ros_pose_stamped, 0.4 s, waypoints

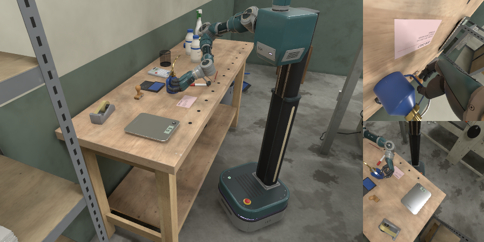R 472 -273 952, 62 -75 -24, 64 66 -40, 19, tips 15 30 125, 24 63 126, 6 64 126, -9 41 66, -21 39 59. Camera 883 942 1571, -30 -77 -56, -93 37 -1
pose: {position: {x: 0.4716, y: -0.2728, z: 0.9524}, orientation: {x: 0.176, y: 0.767, z: -0.375, w: 0.490}}
gripper: {position: 0.0188}
thumb: {thumb_x: 0.0149, thumb_y: 0.0297, thumb_z: 0.1246}
index: {index_x: 0.0235, index_y: 0.0633, index_z: 0.1257}
middle: {middle_x: 0.0061, middle_y: 0.0636, middle_z: 0.1256}
ring: {ring_x: -0.0095, ring_y: 0.0405, ring_z: 0.0657}
little: {little_x: -0.0206, little_y: 0.0391, little_z: 0.0594}

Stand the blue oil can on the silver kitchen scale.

pose: {position: {x: 0.4867, y: -0.2866, z: 0.9515}, orientation: {x: 0.176, y: 0.767, z: -0.375, w: 0.490}}
gripper: {position: 0.0086}
thumb: {thumb_x: 0.0149, thumb_y: 0.0357, thumb_z: 0.1246}
index: {index_x: 0.0235, index_y: 0.0573, index_z: 0.1257}
middle: {middle_x: 0.0061, middle_y: 0.0576, middle_z: 0.1256}
ring: {ring_x: -0.0095, ring_y: 0.0405, ring_z: 0.0654}
little: {little_x: -0.0204, little_y: 0.0391, little_z: 0.0596}
